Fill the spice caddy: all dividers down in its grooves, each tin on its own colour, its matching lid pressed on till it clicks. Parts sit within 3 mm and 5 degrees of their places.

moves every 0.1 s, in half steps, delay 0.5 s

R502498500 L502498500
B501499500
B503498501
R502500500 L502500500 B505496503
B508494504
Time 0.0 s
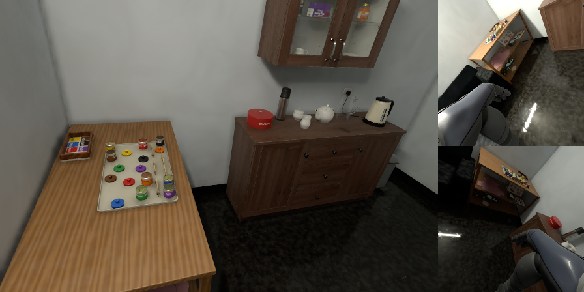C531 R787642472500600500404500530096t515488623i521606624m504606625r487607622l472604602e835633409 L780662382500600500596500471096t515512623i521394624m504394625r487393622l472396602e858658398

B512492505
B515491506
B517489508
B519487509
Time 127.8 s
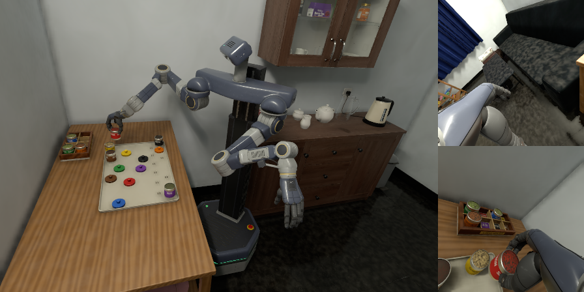C531 R366676563484599506407483534043t515516624i524574626m506573625r490542557l478541551e430609621 L577674420500600500483499599096t515512623i521394624m504394625r487393622l472396602e523663481

R401496483500476502500e465528457
R402498481500476500500e466528451
R404502479500476502500e462536442
R416518482500478502500e467544441
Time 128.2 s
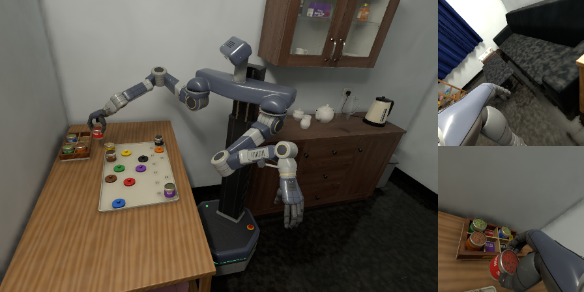C531 R344675558483599503403483516043t515515624i524573625m506573625r490542556l478541551e425612616 L577674420500600500483500599096t515512623i521394624m504394625r487393622l472396602e523663481

R433538486500482502500e471550442
R463544491e483540461
R491542496
R502524499
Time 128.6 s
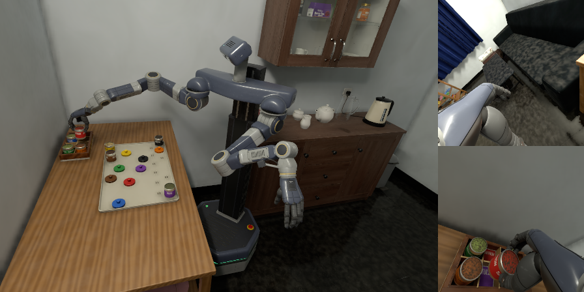C531 R322675554483599500401483498043t515515624i524573625m506573625r490543556l478541551e417618605 L577674420500600500483500599096t515512623i521394624m504394625r487393622l472396602e523663481

hold
R504498499
hold
hold
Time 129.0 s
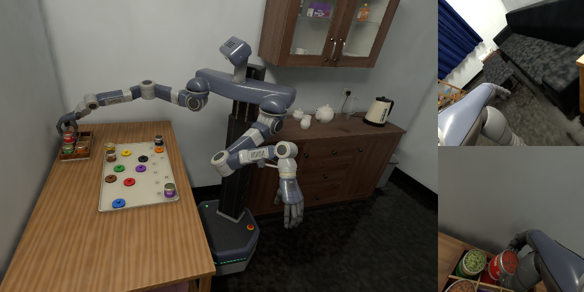C531 R312683552483599499402483491043t515515624i524573625m506573625r490543556l478541551e414627597 L577674420500600500483500599096t515512623i521394624m504394625r487393622l472396602e523663481

hold
hold
R504496499
hold
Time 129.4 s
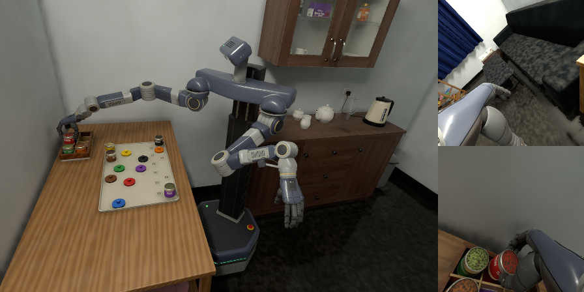C531 R312685552482598499402482491043t515515624i524573625m506573625r490543556l478541551e414627597 L577674420500600500483500599096t515512623i521394624m504394625r487393622l472396602e523663481

R504496501
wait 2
R500498502502500492500
R498500501503500486500
R500510500502500490500
R502518500
R504526501
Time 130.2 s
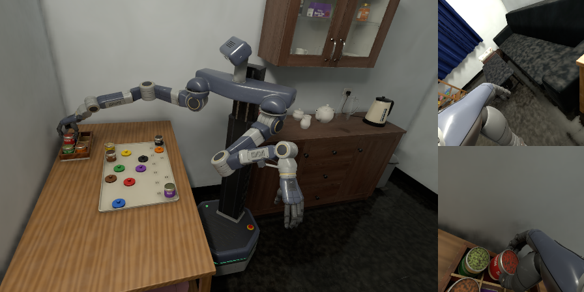C531 R313685552483598499402483491043t515515624i524573625m506573625r490543556l478541551e414627597 L577674420500600500483500599096t515512623i521394624m504394625r487393622l472396602e523663481

R504528501
R504526501
R502516500
R502506500
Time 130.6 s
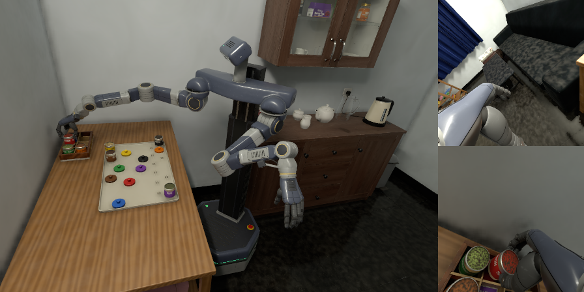C531 R312687552489599500401489491043t515515624i524573625m506573625r490543556l478541551e412629593 L577674420500600500483499599096t515512623i521394624m504394625r487393622l472396602e523663481

R504500501
hold
hold
R504498501t501514498i499494499m500492497
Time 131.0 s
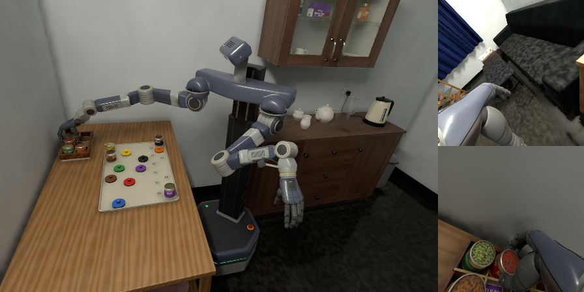C531 R312693552489599500401489491043t515515624i524573625m506573625r490543556l478541551e412632592 L577674420500600500483500599096t515512623i521394624m504394625r487393622l472396602e523663481

Rt500505500i500498500m500497500
Rt500499500i500501500m500501500
R502494500t500498500i500502500m500502500
R502482500t500497500i500503500m500504500
R504470499500498500500t500496500i500504500m500504500
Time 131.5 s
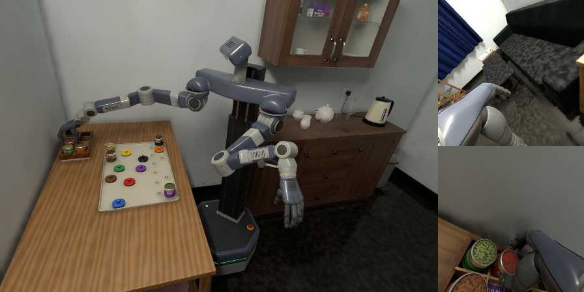C531 R312694552489599500401489491043t515515624i524573625m506573625r490543556l478541551e412632592 L577674420500600500483500599096t515512623i521394624m504394625r487393622l472396602e523663481

R515462495t500491500i500511500m500512500r500500503l500500503e500476510
R530460487498496500500t500495500m500510500r500499504l500499503e503466521
R556470472499492498500r500498507l501498506
R582482460500488498500r500499504l500499504
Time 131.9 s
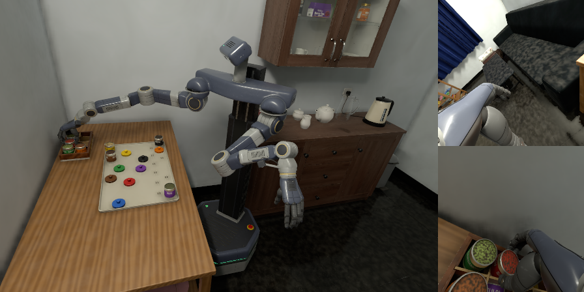C531 R312694552489599501401489491047t515513624i524575625m506575625r490543556l478541551e412632592 L577674420500600500483500599096t515512623i521394624m504394625r487393622l472396602e523663481

R594490452500486498500r500500504l500500503
R596496451500486498500r500500502l500500502e515480532
R596500449500486498500r500500502e513478524
R596500449501486496500r500500502e512482519
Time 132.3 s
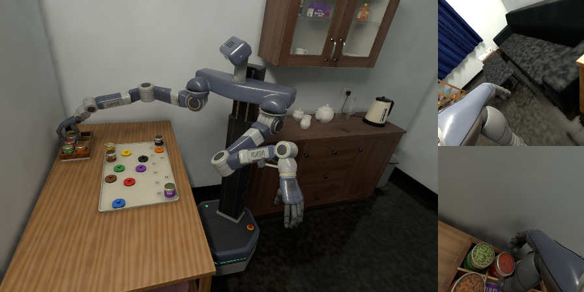C531 R316686550489599500401489488065t515506625i524585625m506586625r490542559l478541554e414626598 L577674420500600500483500599096t515512623i521394624m504394625r487393622l472396602e523663481

R596500451499486496500r500500502l501500501e509488514
R596498449499484498500r500499501e506492510
R598500451500484498500r500499501e502490500
R596498449501486496500e497492493
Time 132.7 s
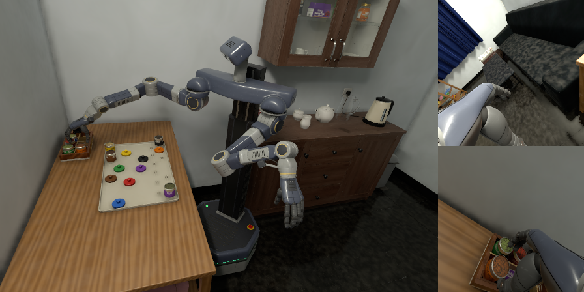C531 R336684539490600499403490478065t515506624i524586625m506587625r490541564l478540558e418620606 L577674420500600500483500599096t515512623i521394624m504394625r487393622l472396602e523663481

R596500449501486496500e496496493
R596500449500486498500e492496484
R596500449500486498500e489498479
R596498449500484498500e486502472
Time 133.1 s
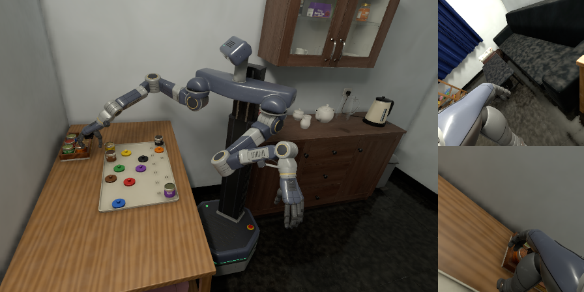C531 R357685529492600498406492467065t515506624i524586625m506587625r490541566l479540559e419618609 L577674420500600500483500599096t515512623i521394624m504394625r487393622l472396602e523663481

R596498449501484496500e484504465
R596500451501486496500e482502457
R596500451500486498500e481500452
R596500451500486498500e479504442
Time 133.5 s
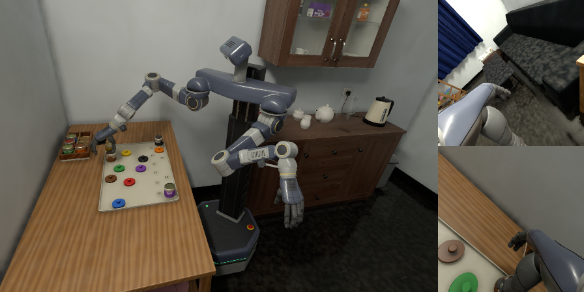C531 R378685518494600498410494458065t515506624i524586625m506587625r490540566l479540559e418617606 L577674420500600500483500599096t515512623i521394624m504394625r487393622l472396602e523663481

R596500449500486498500e478508435
R596500449500486498500e481508426
R596500451500486498500e484508420
R596498451500486498500e487508415
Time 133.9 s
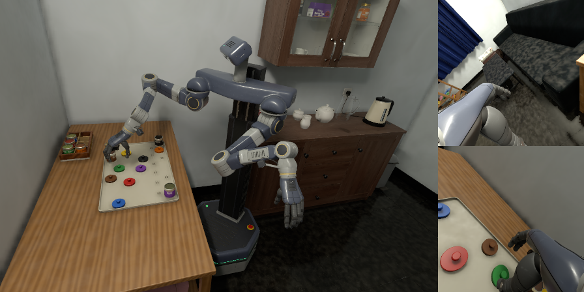C531 R399685507496600498415496448065t515506624i524586625m506587625r490540566l479540559e414617597 L577674420500600500483500599096t515512623i521394624m504394625r487393622l472396602e523663481

R596500451502484499500e494510406
R596500449502484499500e498510403
R596500449500486498500e508510397
R594500450500486498500e516512399
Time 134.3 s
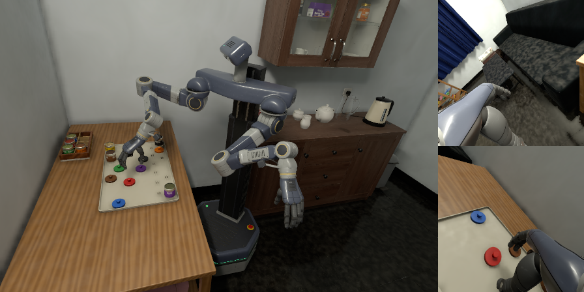C531 R420685496497600498421497439065t515506624i524586625m506587625r490540566l479540559e410619582 L577674420500600500483500599096t515512623i521394624m504394625r487393622l472396602e523663481

R591500454500486498500e520510406
R584504458500488498500e527510412
R563510468500492498500
R542514479500494498500
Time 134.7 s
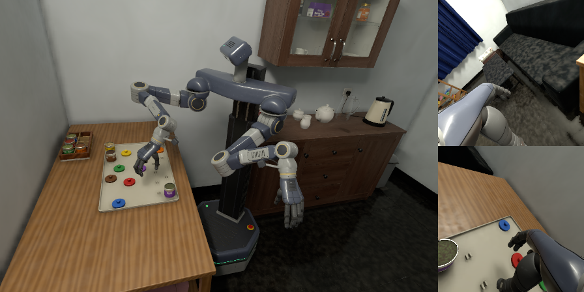C531 R441686485499600499428498430065t515506624i524586625m506587625r490540566l479540559e411621560 L577674420500600500483500599096t515512623i521394624m504394625r487393622l472396602e523663481

R521510491500496500500
hold
hold
hold
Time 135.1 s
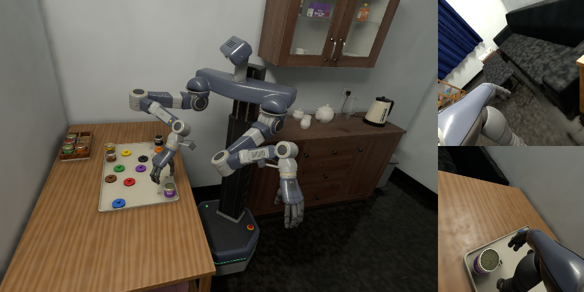C531 R460687475500600499435499424065t515506624i524586625m506587625r490540566l479540559e416623542 L577674420499600500483500599096t515512623i521394624m504394625r487393622l472396602e523663482

hold
hold
hold
R499498504
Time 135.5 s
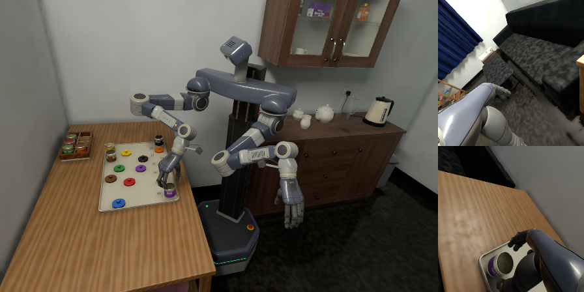C531 R464688473500600500437500422065t515506624i524586625m506587625r490540566l479540559e417624539 L577674420500600500483499599096t515512623i521394624m504394625r487393622l472396602e523663481

hold
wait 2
R499516498t500505500i500495500m501495500
R499534498
R500536498i500495500m500495500e501516496
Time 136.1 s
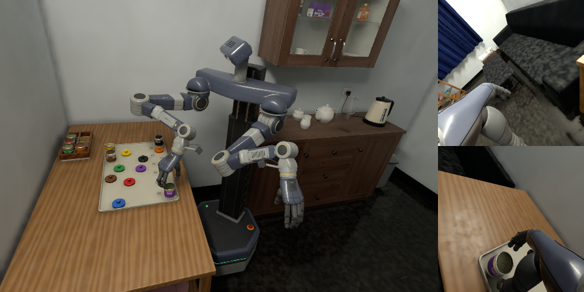C531 R464688473500600500437500422065t515506624i524586625m506587625r490540566l479540559e417624540 L577674420499600500483499599096t515512623i521394624m504394625r487393622l472396602e523663481

R500528500t499504500i500495500m500495500
R500516502t499504500i500495500m500495500
R501504502t500504500i500495500m500495500
Rt500504500i500495500m500495500
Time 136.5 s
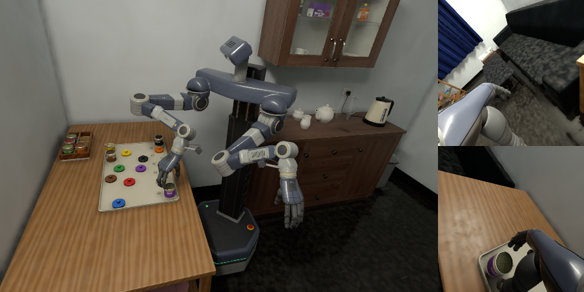C531 R463691473500600500437500422061t516508624i524584625m506585625r490540566l479540559e417627539 L577674420499600500483499599096t515512623i521394624m504394625r487393622l472396602e523663481

Rt500504500i500495500m500495500
Rt500499500i500495500m500499500
Rt500504500i500499500m500498499
Rt501511498i499497499m500495498r500500498l500500499
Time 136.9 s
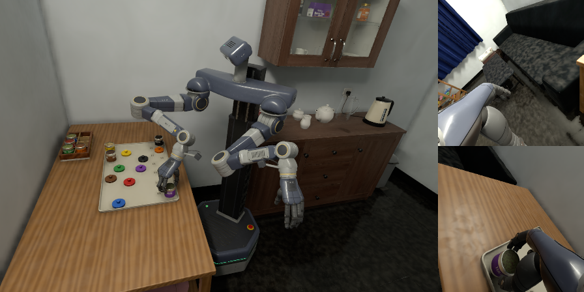C531 R463696473500600500437500422051t515513624i524579625m506579626r490540566l479540559e417628539 L577674420500600500483499599096t515512623i521394624m504394625r487393622l472396602e523663481

Rt501519497i499495499m500492498r500500497l500500497
Rt501518497i499493499
R501494502t501518497i499491499m500490498r500500497
R501476502i499490498r500500497l501501498
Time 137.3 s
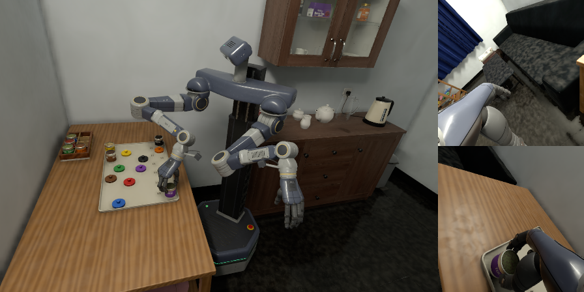C531 R463696473500600500437500422046t515514625i524574626m506576626r490540566l479540559e418628539 L577674420499600500483499599096t515512623i521394624m504394625r487393622l472396602e523663481

R497454503500502500500l501501498
R481436512500506500500m499490497r500500497l501501498e491464522
R461430526500512500500i499492499r500500497l500500498e484456541
R438446543500520500500e479464563
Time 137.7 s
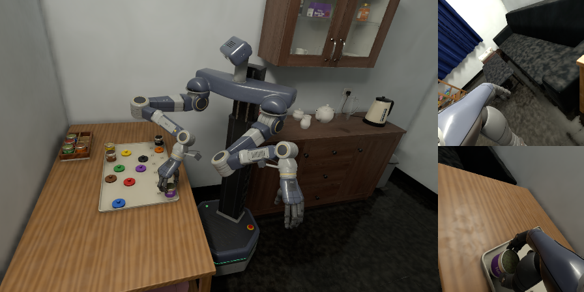C531 R463696473500600500437500422043t515517624i524575625m507575625r490540563l479540556e417628539 L577674420499600500483499599096t515512623i521394624m504394625r487393622l472396602e523663481

R421468555500524500500r499501498l500500498e477478581
R414482558500526500500e479488588
R412486557500528500500e486490587
R412486557502528500500r500501499l500501499e489492588
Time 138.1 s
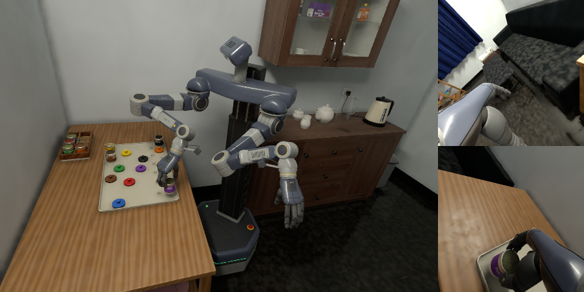C531 R461687474500600500435500424043t515516624i524574625m507575625r491540561l479541554e416624541 L577674420499600500483499599096t515512623i521394624m504394625r487393622l472396602e523664481

R412486557502528500500e497492583
R412486557500528500500e503492581
R412486557500526500500i499491498r500501499e508492578
R412486557500526500500e512494573
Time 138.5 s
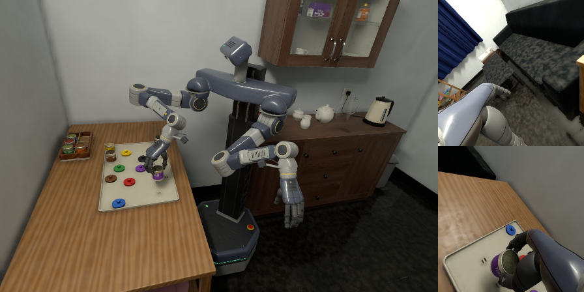C531 R443679485500600499422500438043t515516624i524574626m506574625r490541558l479541552e411617563 L577674420499600500483499599096t515512623i521394624m504394625r487393622l472396602e523663481

R412486559500528502500e514498563
R412486559500528502500e516496561
R412486557500528500500e517494551
R415484556502528500500e514496538
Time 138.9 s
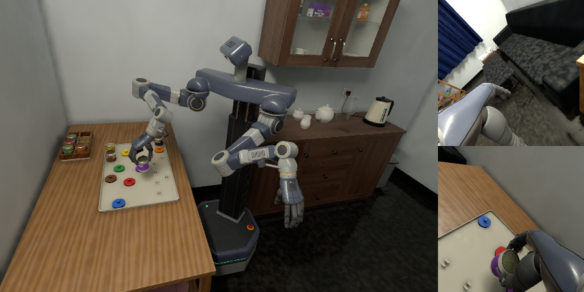C531 R425676496501600500411500454043t515516624i524574626m506574625r490541557l478542551e410616577 L577674420499600500483499599096t515512623i521394624m504394625r487393622l472396602e523663481

R415484556501528502500e513496534
R414488558500526502500e513496530
R412490559500526500500e511498523
R412490557500528500500e506502516
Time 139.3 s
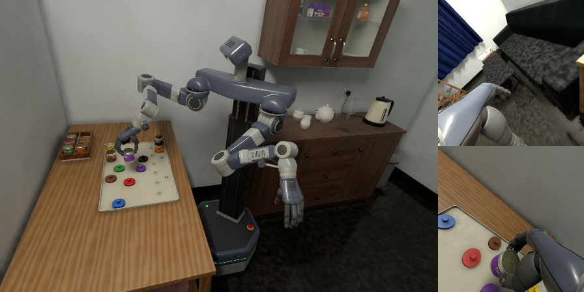C531 R405674509500600500404500473043t515516624i524574625m506574625r490542556l478542551e413615593 L577674420499600500483500599096t515512623i521394624m504394625r487393622l472396602e523663481

R412492557500528502500e503506507
R414494558500528502500e500502500
R414494558500528502500e499502498
R414494558501528502500e495502488
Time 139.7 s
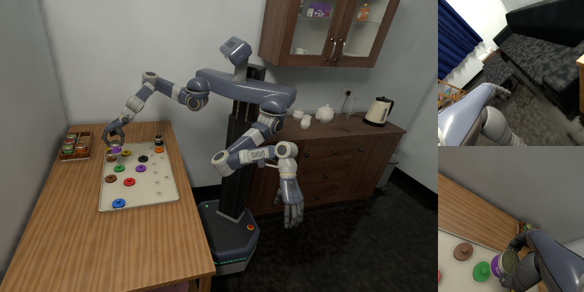C531 R383671522500600500400500496043t515516624i524574625m506574625r490542556l478542551e417614603 L577674420500600500483499599096t515512623i521394624m504394625r487393622l472396602e523663481

R415494556502526500500e490506481
R413492555500526500500e488504474
R412496557500528502500
R415502556500528502500
